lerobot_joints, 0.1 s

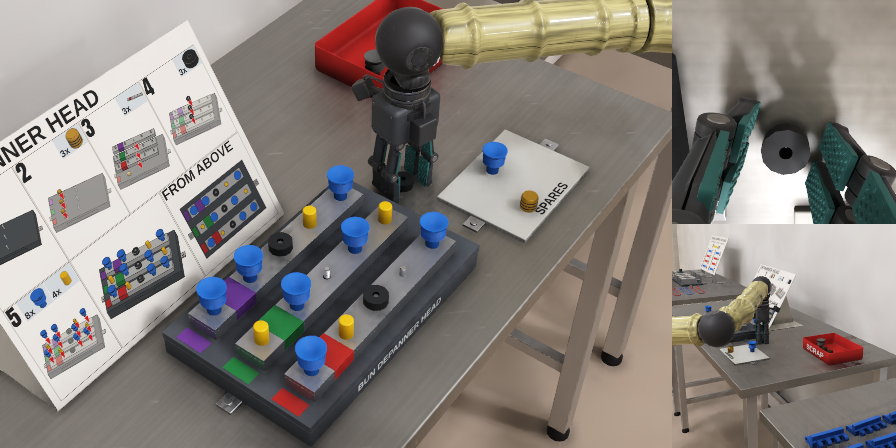R joints 113 69 76 108 -80 -95 -110, 674 -426 873, -1 0 -100, -53 -85 1, 46. Torso joints 430. Base. Camera 343 642 1871, 27 -66 -70, -93 -38 0
{"j1.pos": 113.3, "j2.pos": 68.6, "j3.pos": 75.9, "j4.pos": 107.6, "j5.pos": -79.6, "j6.pos": -95.2, "j7.pos": -109.8, "grip.pos": 41, "t1.pos": 429.6, "forward.pos": 0.0, "left.pos": 0.0, "turn_left.pos": 0.0}

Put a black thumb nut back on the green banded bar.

{"j1.pos": 113.4, "j2.pos": 68.6, "j3.pos": 75.8, "j4.pos": 107.7, "j5.pos": -79.9, "j6.pos": -95.3, "j7.pos": -109.8, "grip.pos": 16, "t1.pos": 429.6, "forward.pos": 0.0, "left.pos": 0.1, "turn_left.pos": 0.0}
